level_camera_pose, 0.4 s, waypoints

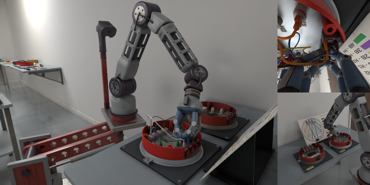R 163 338 607, -29 76 -58, 80 -14 -58, 0, tips 18 -7 145, 18 7 146, -18 5 147, -18 -3 146. Base. Camera 414, -1 27 96, 100 2 0
R541584402471576442580486442000t500500500i500500500m500500500r500500500 B500500500

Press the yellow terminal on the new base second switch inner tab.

R541587401471576442580487442001t501537471i500449449m500448446r500550447
